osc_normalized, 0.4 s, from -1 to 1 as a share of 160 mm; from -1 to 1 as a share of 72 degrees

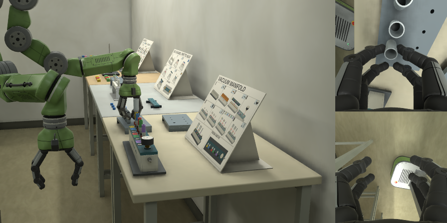R 367 -462 935, 0 0 -100, -96 -27 0, 68, tips 18 -42 146, 18 42 146, -18 42 146, -18 -42 147. L 479 306 919, -1 0 -100, 88 47 -1, 16, tips 19 16 147, 18 -17 147, -18 -11 145, -18 12 145. Base. Camera 680 -1531 1384, -2 97 -23, 100 2 0

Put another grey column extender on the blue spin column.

[0.000, 0.000, 0.000, 0.000, 0.000, 0.000, -0.08, 0.000, 0.000, 0.000, 0.000, 0.000, 0.000, 0.000, 0.000, 0.000, 0.000, 0.000, 0.000, 0.002, 0.002, 0.087, 0.000, 0.000, 0.000, 0.98, 0.000, -0.009, -0.004, 0.000, 0.010, -0.004, 0.000, 0.014, -0.001, 0.000, -0.011, 0.000, 0.000, 0.000, 0.000]
